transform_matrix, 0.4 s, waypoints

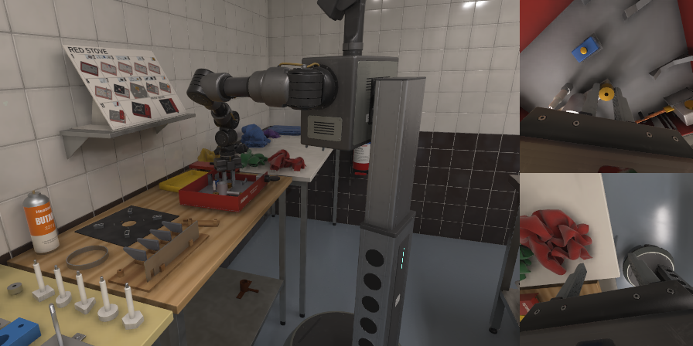R 403 -382 133, 16 -6 -98, -93 -34 -13, 76. L 534 119 43, 0 0 -100, -44 -90 0, 25. Camera -444 1059 513, 62 -73 -30, -77 -64 -2
right matrix: 0.324 -0.932 0.162 0.403 -0.939 -0.338 -0.065 -0.382 0.115 -0.131 -0.985 0.133; gripper: 0.076
left matrix: 0.896 -0.445 -0.001 0.534 -0.445 -0.896 0.000 0.119 -0.001 0.000 -1.000 0.043; gripper: 0.025

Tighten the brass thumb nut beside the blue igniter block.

right matrix: 0.324 -0.932 0.161 0.403 -0.939 -0.338 -0.065 -0.381 0.115 -0.130 -0.985 0.133
left matrix: 0.198 -0.980 0.001 0.536 -0.980 -0.198 -0.007 0.119 0.007 0.000 -1.000 0.043; gripper: 0.000
